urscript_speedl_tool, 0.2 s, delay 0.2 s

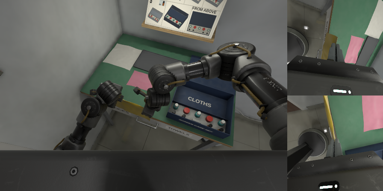R 16 635 293, -18 96 22, 37 -14 92, 2. L -148 634 357, -7 91 41, 35 -36 86, 2. Base. Head 0 60. Camera 783, 0 86 50, 100 0 0

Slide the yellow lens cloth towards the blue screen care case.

speedl(in_tool([0.002, 0.003, 0.003, 0.00, 0.00, 0.00]), a=5) # right
rq_move(242) # right
speedl(in_tool([-0.002, 0.001, -0.001, 0.00, 0.00, 0.00]), a=5) # left
rq_move(242) # left
set_base([0.000, 0.000, 0.00])
set_head([0.00, 0.00])
